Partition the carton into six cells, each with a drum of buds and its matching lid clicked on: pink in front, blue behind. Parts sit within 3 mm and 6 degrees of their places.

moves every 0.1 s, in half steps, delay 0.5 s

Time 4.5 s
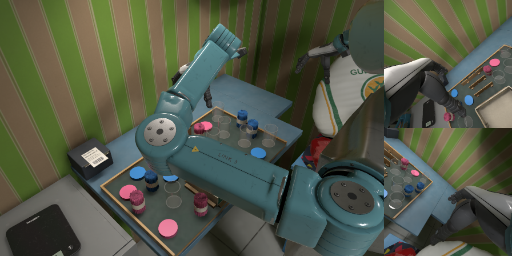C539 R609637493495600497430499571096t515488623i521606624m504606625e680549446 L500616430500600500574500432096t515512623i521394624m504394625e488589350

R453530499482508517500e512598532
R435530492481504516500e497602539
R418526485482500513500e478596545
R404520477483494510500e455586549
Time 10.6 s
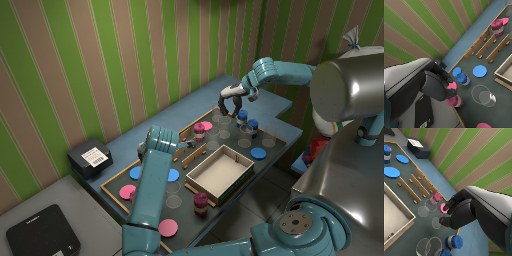C539 R532661467500600500416500554018t515530624i521563626m504563625e616637481 L469661399501600500561500421018t515470625i521437626m504436625e476645314

R469482499
R443484498500504500500
R419494496500508500500
R400506496500510500500
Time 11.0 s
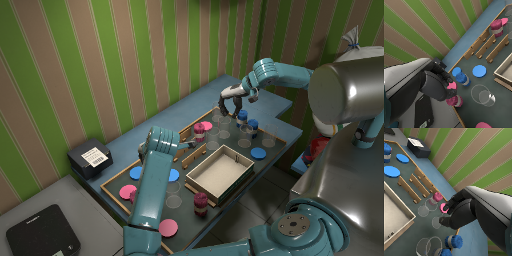C539 R532661467500600500416500554018t515530624i521563626m504563625e616638481 L469661399501600500561500420018t515470625i521437626m504436625e476645314

R391514496500510500500
R387524496501510502500
R389532495501510502500
R393544495501510502500
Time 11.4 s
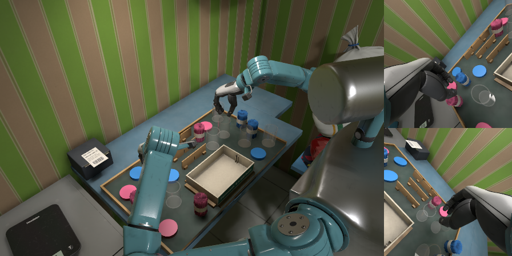C539 R523658466500600500417500556018t515530624i521563626m504563625e604636478 L469661399501600500561500421018t515470625i521437626m504436625e476645314

R401554497501510502500
R421560500502508503500
R443560498
R468554500499502503500 L500500500
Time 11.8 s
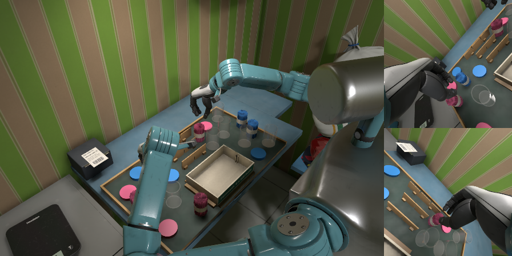C539 R500662465501600500421501562018t515530624i521563626m504563625e584634467 L469661399500600500561500421018t515470625i521437626m504436625e476645314

R486542499
R496528500
R498516501
hold
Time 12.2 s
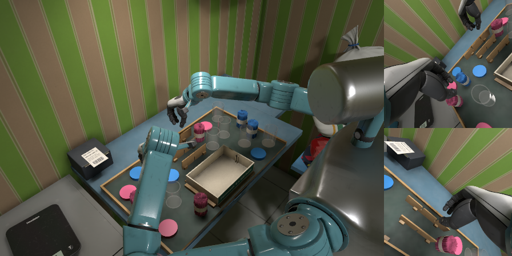C539 R482671465501600500425501566018t515530624i521563626m504563625e573635456 L469661399501600500561499421018t515470625i521437626m504436625e476645314

R500502500
hold
hold
R503514501
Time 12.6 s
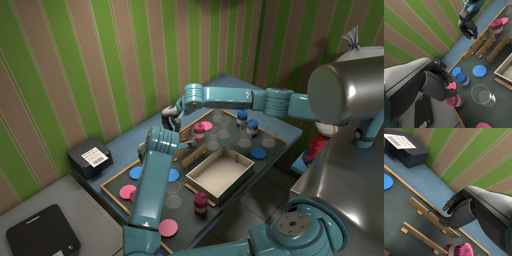C539 R478681465500600499426501567018t515530624i521563626m504563625e569638451 L469661399501600500561500420018t515470625i521437626m504436625e476645314

R503530501502502499500
R500544500
R500546500
R500536500
R500522500e503504501
